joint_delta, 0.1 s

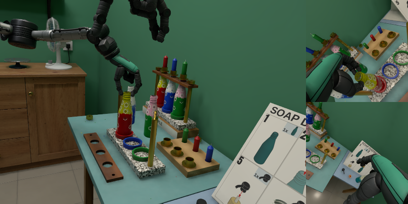R joints -3 120 24 113 102 -60 37, 473 -302 419, 0 1 -100, 100 0 0, 96, tips 15 -12 123, 24 105 124, 6 106 125, -10 40 66, -21 39 59. L joints 75 27 -70 84 48 -69 40, 612 51 198, 0 1 -100, -97 25 0, 24, tips 14 -27 124, 24 -67 125, 6 -66 126, -10 -43 56, -22 -42 51. Torso joints 297. Base. Camera 315 -714 435, 45 84 -31, 89 -44 9

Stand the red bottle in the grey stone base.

Rt500500500i499500500m500500500r500500499l499500501 L507501505505506490498510t500507500i500493500m500492500r500501502l500501501
